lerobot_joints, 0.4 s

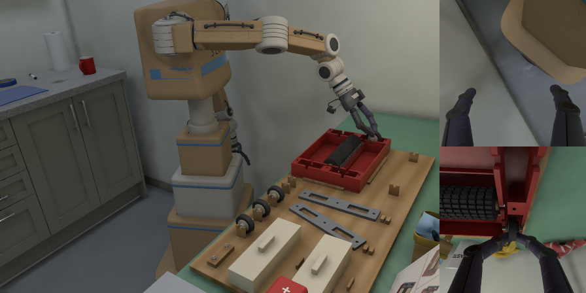R joints 90 -4 -118 48 -61 -20 80, 613 -180 905, 56 -26 -79, 42 91 0, 8, tips 0 -13 145, 0 12 146. L joints -17 12 -16 40 -4 -14 61, 47 333 463, 9 0 -100, -76 -65 -6, 126, tips 0 75 146, 0 -74 147. Torso joints 528. Base. Camera 438 -1322 1409, -25 87 -43, 97 23 -9
{"right_j1.pos": 89.8, "right_j2.pos": -3.7, "right_j3.pos": -118.5, "right_j4.pos": 47.9, "right_j5.pos": -60.9, "right_j6.pos": -19.7, "right_j7.pos": 79.8, "right_grip.pos": 6, "right_thumb_x.pos": 0.0, "right_thumb_y.pos": -12.8, "right_thumb_z.pos": 145.1, "right_index_x.pos": 0.0, "right_index_y.pos": 11.5, "right_index_z.pos": 146.2, "left_j1.pos": -17.1, "left_j2.pos": 11.8, "left_j3.pos": -16.0, "left_j4.pos": 39.6, "left_j5.pos": -4.4, "left_j6.pos": -14.1, "left_j7.pos": 60.7, "left_grip.pos": 100, "left_thumb_x.pos": 0.0, "left_thumb_y.pos": 74.5, "left_thumb_z.pos": 146.0, "left_index_x.pos": 0.0, "left_index_y.pos": -74.0, "left_index_z.pos": 146.6, "t1.pos": 527.7, "forward.pos": 0.0, "left.pos": 0.0, "turn_left.pos": 0.0}

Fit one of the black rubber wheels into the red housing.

{"right_j1.pos": 88.6, "right_j2.pos": -3.9, "right_j3.pos": -118.8, "right_j4.pos": 47.0, "right_j5.pos": -59.8, "right_j6.pos": -20.1, "right_j7.pos": 79.3, "right_grip.pos": 0, "right_thumb_x.pos": 0.0, "right_thumb_y.pos": 7.1, "right_thumb_z.pos": 135.1, "right_index_x.pos": 0.0, "right_index_y.pos": -19.3, "right_index_z.pos": 129.2, "left_j1.pos": -17.1, "left_j2.pos": 11.8, "left_j3.pos": -16.0, "left_j4.pos": 39.6, "left_j5.pos": -4.4, "left_j6.pos": -14.1, "left_j7.pos": 60.7, "left_grip.pos": 100, "left_thumb_x.pos": 0.0, "left_thumb_y.pos": 74.6, "left_thumb_z.pos": 146.0, "left_index_x.pos": 0.0, "left_index_y.pos": -74.1, "left_index_z.pos": 146.5, "t1.pos": 527.8, "forward.pos": 0.0, "left.pos": 0.2, "turn_left.pos": 0.0}
